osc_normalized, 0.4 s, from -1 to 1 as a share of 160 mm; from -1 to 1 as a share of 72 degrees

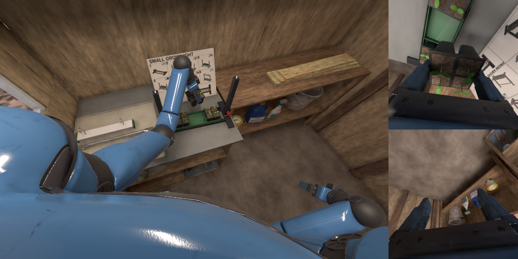R 333 -452 119, 42 -7 -91, 17 98 0, 94. L 664 176 186, 21 -20 -96, 73 68 1, 85. Base. Camera 96 18 792, 49 14 -86, 27 -96 0

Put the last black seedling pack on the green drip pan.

[0.000, 0.000, 0.000, 0.000, 0.000, 0.000, -1.00, -0.231, -0.133, -0.463, 0.010, 0.016, -0.164, -0.61, 0.000, 0.000, 0.000]
